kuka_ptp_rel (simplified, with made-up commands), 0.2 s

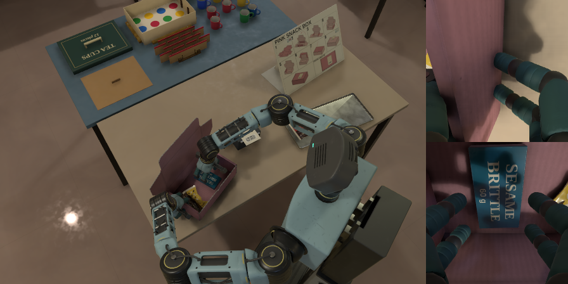R joints 78 13 -100 74 78 -73 -28, 512 -18 825, 8 0 -100, -4 100 0, 58, tips 19 -36 131, 19 37 131, -19 38 131, -19 -37 131. L joints 77 41 -106 79 104 -51 -59, 515 160 787, 1 -36 -93, -1 93 -36, 4, tips 18 4 128, 19 -17 129, -19 -17 129, -19 3 127. Torso joints 697. Base. Camera 43 522 2224, 33 -41 -85, -81 -59 -2

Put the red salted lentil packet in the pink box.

R: PTP_REL {A1 3.77, A2 8.14, A3 0.33, A4 11.43, A5 -0.63, A6 -1.12, A7 0.13}
R: GRIP(40.5)
R: SET_thumb({thumb_x 0.0, thumb_y 1.7, thumb_z 0.0})
R: SET_index({index_x 0.0, index_y -1.2, index_z 0.0})
R: SET_middle({middle_x 0.0, middle_y -1.1, middle_z 0.0})
R: SET_ring({ring_x 0.0, ring_y 1.4, ring_z 0.0})
L: PTP_REL {A1 -0.13, A2 -0.10, A3 0.00, A4 -0.20, A5 0.03, A6 0.07, A7 -0.12}
L: GRIP(0.0)
SET_torso({t1 1.0})
